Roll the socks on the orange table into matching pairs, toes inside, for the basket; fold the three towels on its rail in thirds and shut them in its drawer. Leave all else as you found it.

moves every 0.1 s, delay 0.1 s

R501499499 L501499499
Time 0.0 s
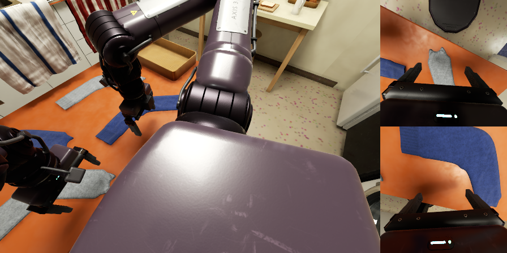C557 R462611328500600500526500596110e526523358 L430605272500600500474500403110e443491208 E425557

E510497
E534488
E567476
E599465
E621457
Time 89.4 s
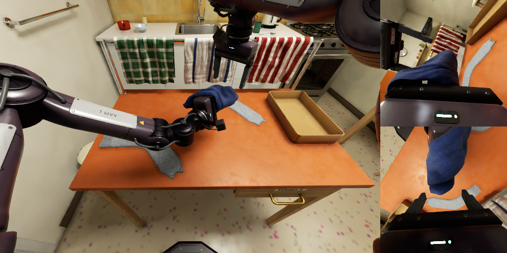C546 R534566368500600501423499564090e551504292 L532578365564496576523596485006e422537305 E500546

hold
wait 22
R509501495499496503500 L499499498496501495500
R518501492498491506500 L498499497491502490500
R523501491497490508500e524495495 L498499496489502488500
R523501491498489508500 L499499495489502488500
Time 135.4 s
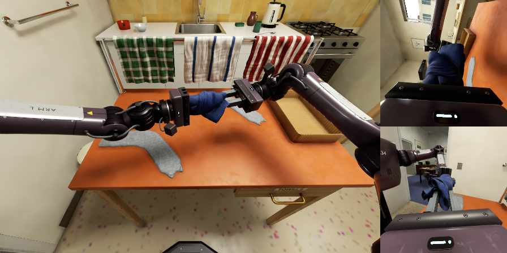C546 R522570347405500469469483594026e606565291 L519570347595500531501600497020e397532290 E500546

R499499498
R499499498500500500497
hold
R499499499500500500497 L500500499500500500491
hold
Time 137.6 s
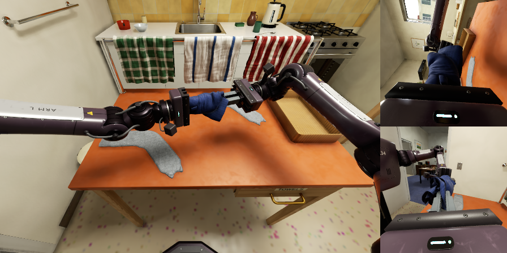C546 R521570347405500469469483594009e606566290 L519570347595500531501600497011e397532290 E500546

R495499497501500500495
hold
hold
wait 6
L500499498
L498499498
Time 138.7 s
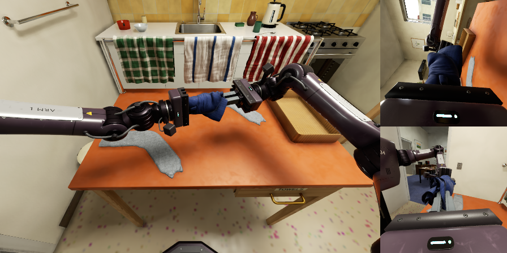C546 R521570347405501469470482594008e606566290 L519570347595500531501600497011e397532290 E500546

L497499498
L496499497e501497500
L496499497e502496500
L496499498
L495499498
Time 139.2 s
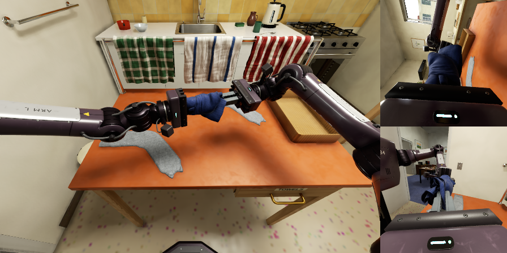C546 R520570347405500469469482594008e606567290 L517570346595500531501600497011e397531289 E500546

L494499498
L494499497e500498499
L494499497
hold
hold
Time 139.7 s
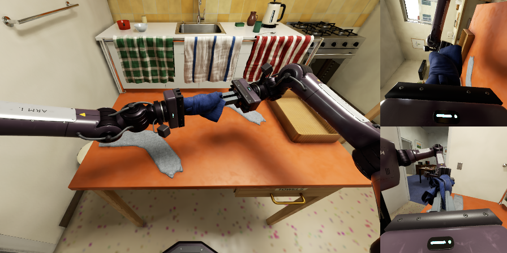C546 R520570347405500469469482594008e606567290 L515570345595500531501600497011e396530287 E500546

hold
hold
hold
hold
hold
L498499499500500500497
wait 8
L498500499501500500505
hold
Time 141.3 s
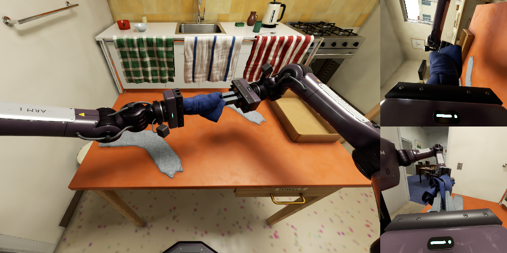C546 R520570347405500469469482594008e606567290 L515570345595500530501600496007e395530287 E500546

hold
L498499499500500500496
hold
L497499499
L496499498
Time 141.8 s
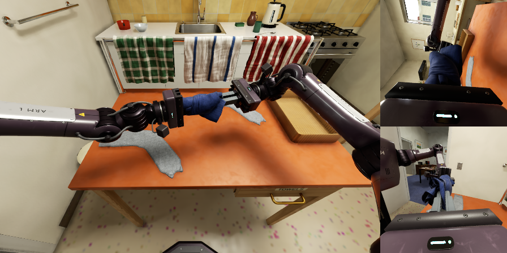C546 R520570347405500469469482594008e606567290 L515570345595500530501600497011e395530287 E500546

L495500497
L494500497e500497499
L493499498
L493499498
L493499498500499500505
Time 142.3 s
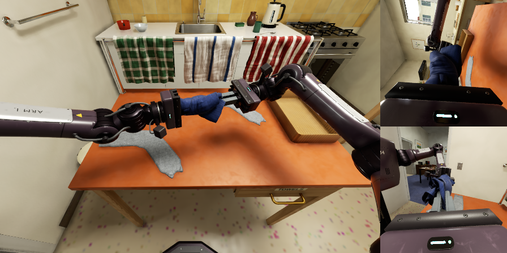C546 R519570347405500469469482593008e605567291 L513570344595500530501600497007e395529286 E500546

L494499498
L495499498
L495500498
L496499498500500500497
L498499499
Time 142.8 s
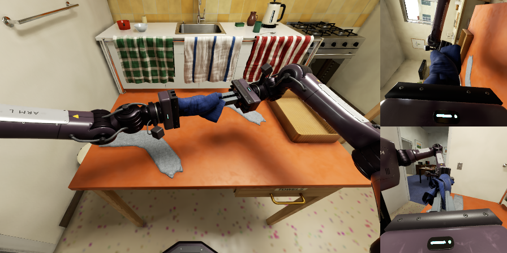C546 R519570347405500469469482593008e606567290 L512570344595501531500600497012e394529285 E500546

L498499499500500500496
hold
hold
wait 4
L500499499500500500505
hold
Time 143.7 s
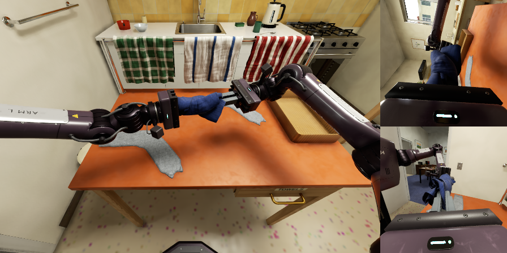C546 R520570347405500469469482594008e606567290 L511570344595501530500600497007e394529285 E500546

hold
hold
L500499499
L500499499500500500497
hold
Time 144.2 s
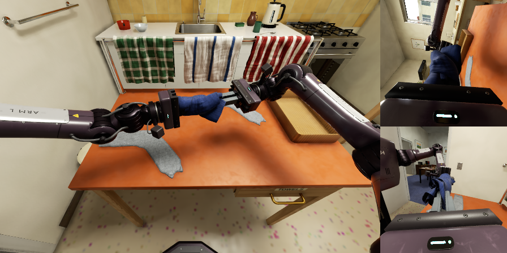C546 R520570347405500469469482594008e606567290 L512570344595501530500600496012e394529285 E500546

hold
L498499499500500500510
L498499498500500500512
hold
hold
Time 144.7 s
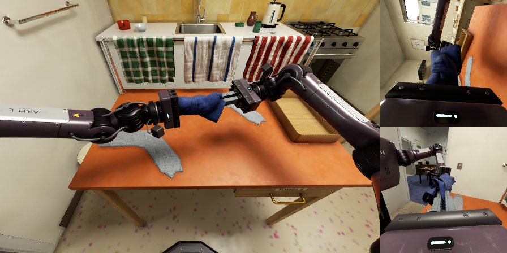C546 R520570347405500469469482594008e606567290 L512570344595501530500600496010e394529285 E500546

L499499499
hold
hold
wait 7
R501500498499500500500 L498499499501499499491e504498503
L497500499502498498491e504498503
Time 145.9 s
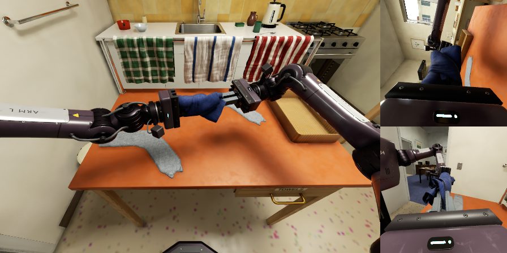C546 R520570347405500469469482594008e606567290 L512570344595501530500600496019e394529285 E500546

L497499499501499499491
hold
hold
L498500498501500500495
L498500498501500500495
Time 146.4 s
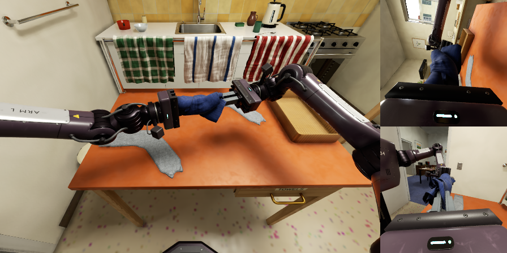C546 R520570347405500469469483594008e606567290 L511570344595500531501600497006e395527285 E500546

R500499499501500500512
R500499499504500501500 L499499499
R500499498507500503532
R500499498508500503500
R501499498509500503540
